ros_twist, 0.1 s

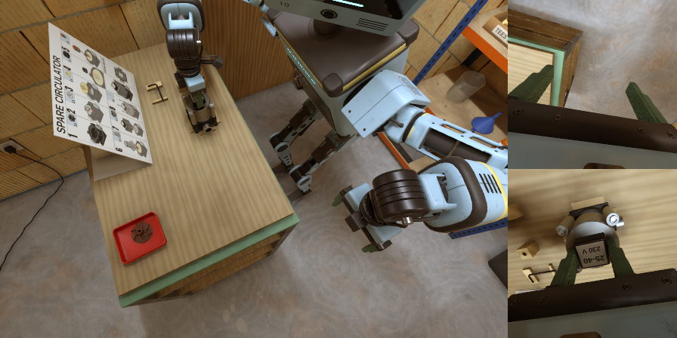R 477 -110 151, 0 0 -100, 2 100 0, 44. L 307 463 231, 0 0 -100, 0 100 0, 110. Base. Camera 589 470 838, -21 -36 -91, -89 46 3

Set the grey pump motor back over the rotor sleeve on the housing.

right_twist: {linear: {x: -0.003, y: 0.000, z: -0.029}, angular: {x: 0.00, y: 0.00, z: 0.00}}
right_gripper: {position: 0.034}
left_twist: {linear: {x: 0.000, y: 0.000, z: 0.000}, angular: {x: 0.00, y: 0.00, z: 0.00}}
left_gripper: {position: 0.110}
cmd_vel: {linear: {x: 0.000, y: 0.000}, angular: {z: 0.00}}
